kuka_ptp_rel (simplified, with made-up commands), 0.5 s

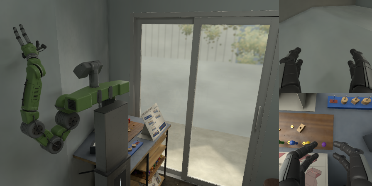R joints 42 38 42 13 32 -140 -92, 398 -609 181, -45 -7 -89, -16 99 0, 40, tips 18 -28 147, 18 28 146, -18 28 146, -18 -28 147. L joints 85 46 87 64 -99 51 -135, 261 284 1047, 66 -31 68, 26 -76 -60, 126, tips 18 74 147, 18 -74 147, -18 -74 147, -18 74 147. Torso joints 766. Base. Camera -952 1047 1099, 50 -82 -28, -85 -52 2

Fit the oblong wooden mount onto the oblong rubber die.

R: PTP_REL {A1 5.81, A2 19.77, A3 -18.40, A4 -10.61, A5 8.05, A6 6.11, A7 26.81}
R: GRIP(41.2)
L: PTP_REL {A1 0.33, A2 0.05, A3 -0.03, A4 0.02, A5 0.32, A6 -0.15, A7 0.08}
